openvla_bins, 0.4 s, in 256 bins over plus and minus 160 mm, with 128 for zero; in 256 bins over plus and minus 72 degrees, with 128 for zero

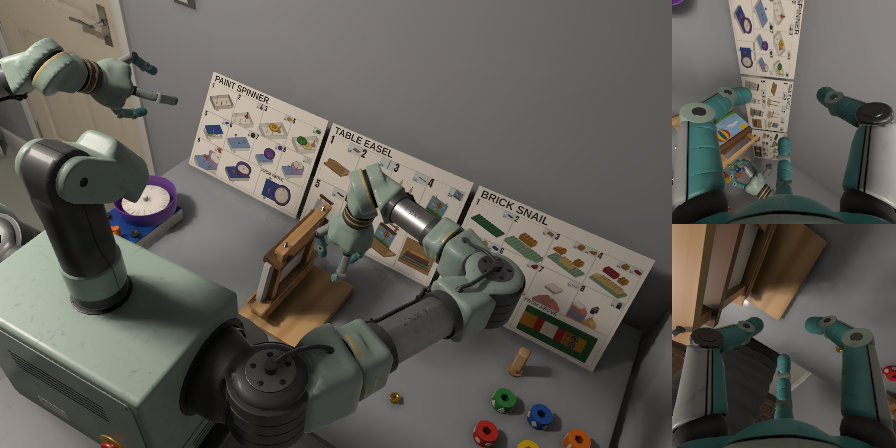R 3 80 1163, -25 61 76, 80 57 -19, 54, tips 0 -35 147, 31 18 147, -30 18 147. L -374 -268 1137, 46 -2 89, -15 -99 5, 82, tips 0 49 147, 42 -24 147, -42 -24 147. Camera 1129, 7 -71 -70

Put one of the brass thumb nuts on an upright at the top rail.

165 194 126 124 133 123 97 128 128 128 128 128 128 128 128 128 128 128 128 128 128 128 147 128 128 128 128 128 128 128 128 128
